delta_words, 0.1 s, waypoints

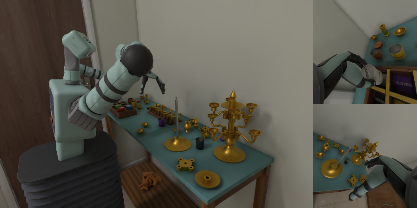R -35 245 859, 1 100 0, 100 -1 -7, 81, tips 13 -10 103, 18 89 104, 3 90 105. L -341 471 1588, 2 100 2, -23 2 -97, 42, tips 12 -10 105, 18 -65 105, 3 -65 105. Base. Camera 580, -2 33 94, 100 6 0

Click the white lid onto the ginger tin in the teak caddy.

R right 0 ccw 1t500500500 L down 1 tipaway 0 close 14t501478496i499515497m500509498 B500500500
